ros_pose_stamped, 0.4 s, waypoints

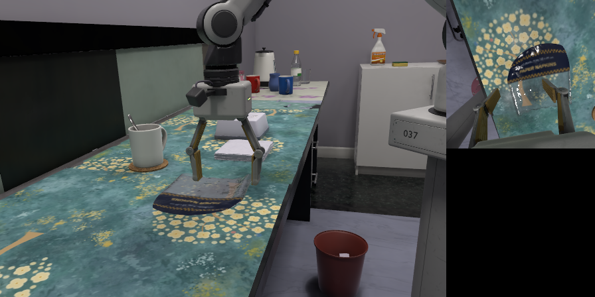R 563 -139 48, 0 0 -100, 71 -70 0, 105. Camera 868 456 300, -43 -85 -28, -88 46 -4
pose: {position: {x: 0.5630, y: -0.1386, z: 0.0479}, orientation: {x: -0.922, y: -0.387, z: -0.001, w: 0.000}}
gripper: {position: 0.1053}

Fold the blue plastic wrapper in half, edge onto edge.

pose: {position: {x: 0.5635, y: -0.1394, z: 0.0286}, orientation: {x: -0.925, y: -0.380, z: 0.002, w: 0.009}}
gripper: {position: 0.1059}
